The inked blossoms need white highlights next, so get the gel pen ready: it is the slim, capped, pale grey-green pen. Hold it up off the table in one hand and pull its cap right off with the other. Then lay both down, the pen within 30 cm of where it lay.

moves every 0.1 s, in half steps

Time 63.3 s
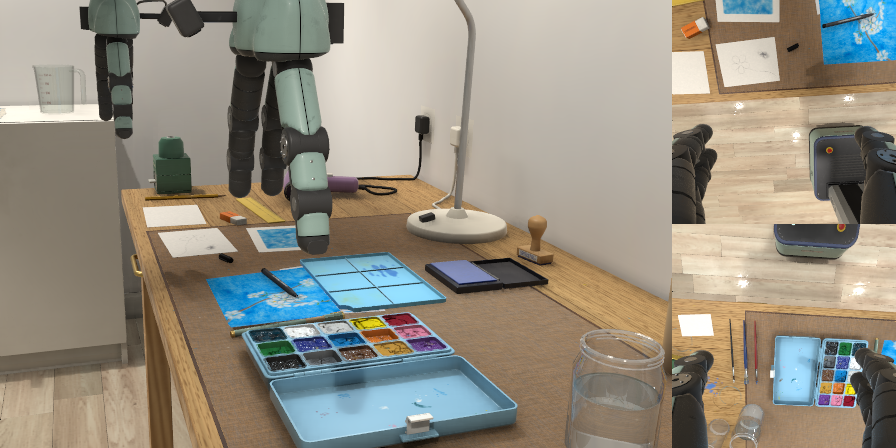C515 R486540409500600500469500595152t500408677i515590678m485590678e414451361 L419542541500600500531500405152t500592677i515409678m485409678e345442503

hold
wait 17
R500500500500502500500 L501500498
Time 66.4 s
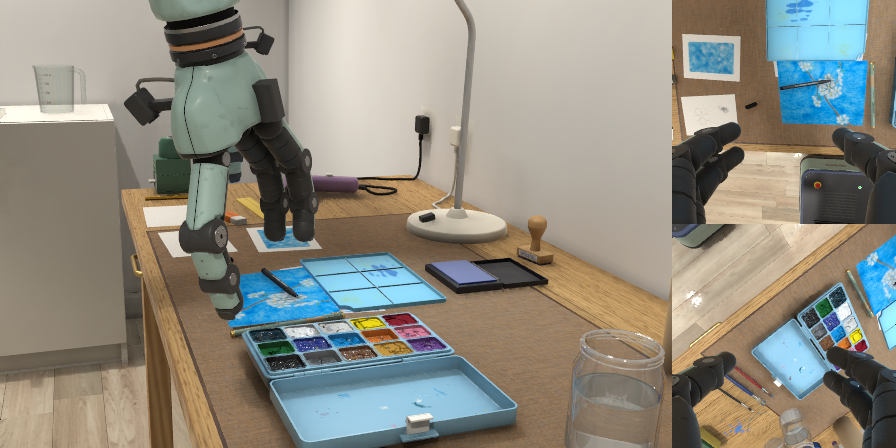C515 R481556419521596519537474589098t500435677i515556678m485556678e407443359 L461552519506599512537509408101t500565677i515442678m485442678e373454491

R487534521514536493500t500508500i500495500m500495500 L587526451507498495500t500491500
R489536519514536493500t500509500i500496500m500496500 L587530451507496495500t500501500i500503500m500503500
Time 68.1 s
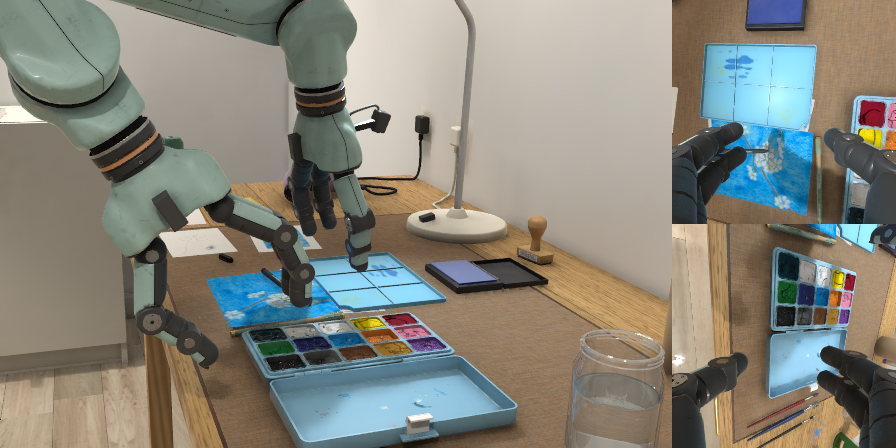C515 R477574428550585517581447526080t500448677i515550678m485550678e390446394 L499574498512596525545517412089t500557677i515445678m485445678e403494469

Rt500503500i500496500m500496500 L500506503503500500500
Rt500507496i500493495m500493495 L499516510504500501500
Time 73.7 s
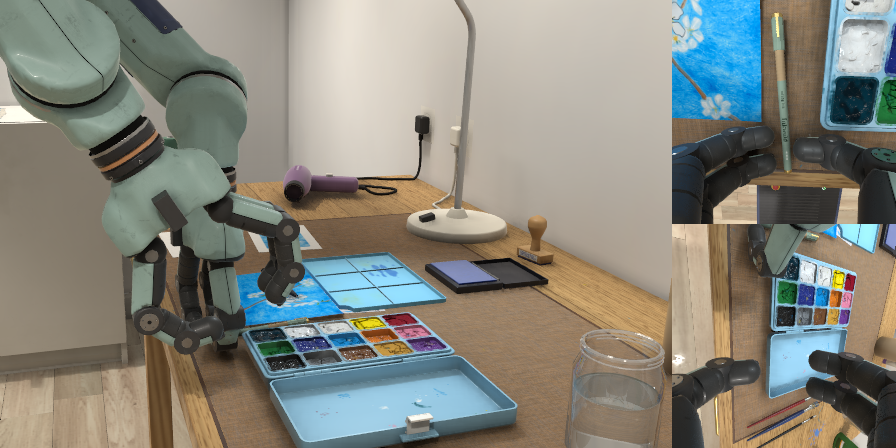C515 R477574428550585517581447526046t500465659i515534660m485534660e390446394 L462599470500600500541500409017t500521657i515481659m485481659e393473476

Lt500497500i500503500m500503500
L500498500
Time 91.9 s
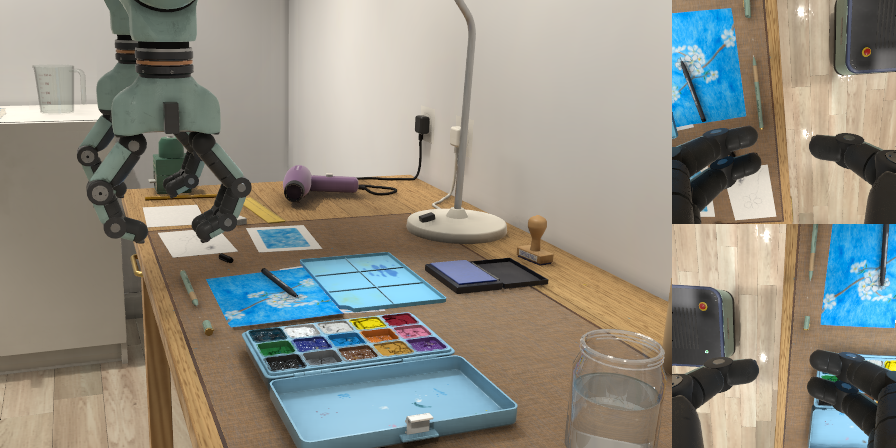C515 R452565464500600500595500531050t500463660i515535662m485535661e392461409 L433566518500600500405500470050t500537660i515465661m485465662e355453509

hold
hold
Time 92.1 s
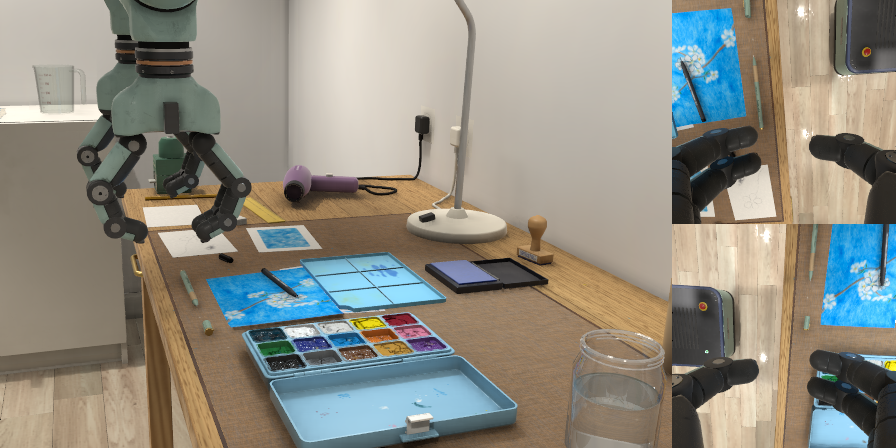C515 R452565464500600500595500531050t500463660i515535662m485535661e392461409 L433566518500600500405500470050t500537660i515465661m485465662e355453509

done
